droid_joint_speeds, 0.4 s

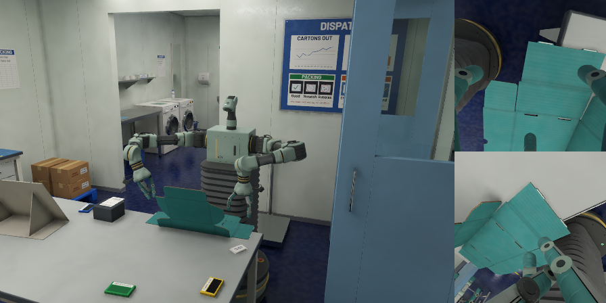R joints 95 50 -94 79 -93 92 -22, 566 -267 931, 2 42 -91, -93 -33 -17, 30, tips 0 33 130, 13 13 156, -15 8 156. L joints 104 43 -109 107 -111 93 76, 480 218 892, -1 0 -100, 75 66 -1, 124, tips 0 70 147, 60 -35 147, -60 -35 147. Torso joints 301. Base. Camera 1994 648 1619, -91 -31 -26, -33 94 1

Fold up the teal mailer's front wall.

[0.00, 0.01, 0.00, 0.02, 0.00, 0.00, 0.01, 0.79, 0.000, 0.000, 0.000, 0.000, 0.000, 0.000, 0.000, 0.000, 0.000, 0.01, 0.01, 0.00, 0.02, 0.00, 0.00, 0.01, 0.13, 0.000, 0.000, 0.000, 0.000, 0.000, 0.000, 0.000, 0.000, 0.000, 0.000, 0.001, 0.000, 0.000]
